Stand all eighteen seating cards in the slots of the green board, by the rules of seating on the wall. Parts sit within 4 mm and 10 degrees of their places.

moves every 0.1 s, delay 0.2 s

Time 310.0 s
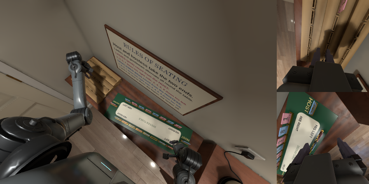C568 R555687227500600500524500403094e532643141 L398688363501600499560500580020e421643279

L466501541500502500500
L469500537
L477500528501501501500
L485500518501501501500
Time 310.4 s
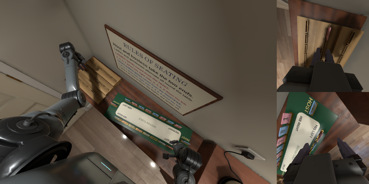C568 R555687227500600500524500403094e532643141 L383689381501600499563500577020e412629299

L493501508
hold
hold
hold
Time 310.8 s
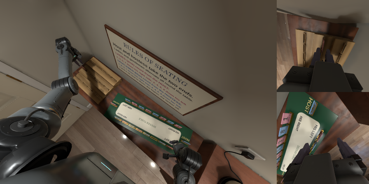C568 R555687227500600500524500403094e532643141 L377689388500600500564500577020e409622304

L500510500
L500520500
L501523500
L500522500
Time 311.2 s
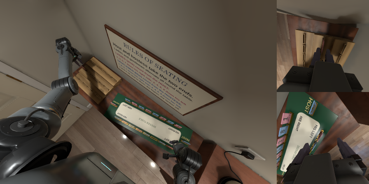C568 R555687227500600500524500403094e532644141 L377692388500600500564500577020e409622305

L500517500
L500510500
L500504501
hold
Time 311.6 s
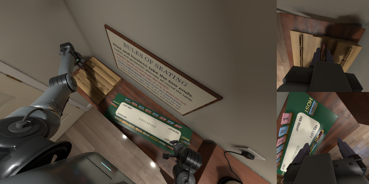C568 R555687227500600500524500403094e532643141 L377700388500600500564500577020e408618307

hold
L500500500500500500480
hold
hold
hold
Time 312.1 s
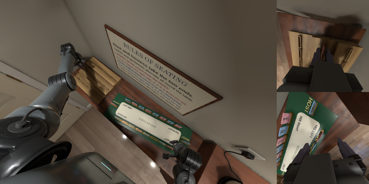C568 R555687227500600500524500403094e532643141 L377701388500600500564500577020e408618308

hold
hold
hold
hold
